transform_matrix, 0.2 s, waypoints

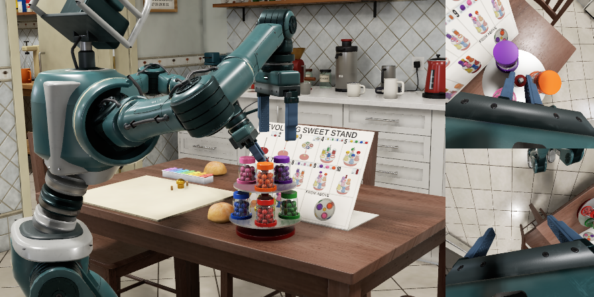R 339 -362 370, -1 0 -100, 0 100 0, 110. L 523 88 200, 47 -29 -83, -52 -85 0, 21. Base. Camera -233 -1522 575, 36 92 -18, 93 -37 -2
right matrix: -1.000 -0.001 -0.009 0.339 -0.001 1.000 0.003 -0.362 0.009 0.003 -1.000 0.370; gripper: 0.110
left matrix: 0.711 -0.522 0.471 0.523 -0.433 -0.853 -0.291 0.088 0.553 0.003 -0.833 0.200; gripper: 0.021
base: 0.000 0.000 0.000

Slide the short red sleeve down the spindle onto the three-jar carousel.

left matrix: 0.711 -0.522 0.471 0.523 -0.433 -0.853 -0.291 0.088 0.554 0.003 -0.833 0.200; gripper: 0.038
